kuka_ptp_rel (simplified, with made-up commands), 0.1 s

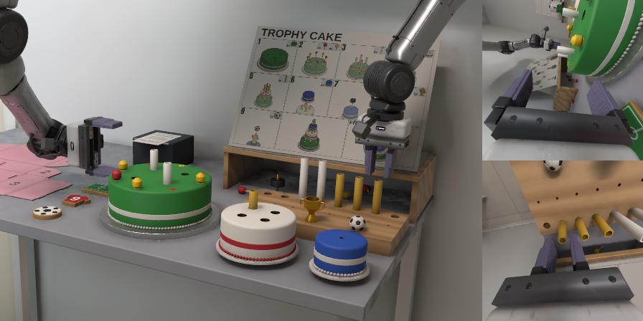R joints -48 62 -55 102 -28 -35 139, -128 -391 122, 0 0 -100, 67 74 1, 26. L joints 1 17 -42 54 101 -98 -45, 148 96 110, -64 -77 0, 0 0 -100, 94. Torso joints 648. Base. Camera -1219 235 465, 92 -29 -26, -29 -96 4

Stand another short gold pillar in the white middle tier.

R: PTP_REL {A1 2.47, A2 -1.16, A3 -1.88, A4 -2.51, A5 0.02, A6 0.89, A7 0.42}
L: PTP_REL {A1 0.16, A2 -0.12, A3 -0.03, A4 -0.51, A5 -0.05, A6 -0.06, A7 -0.31}
SET_torso({t1 1.3})
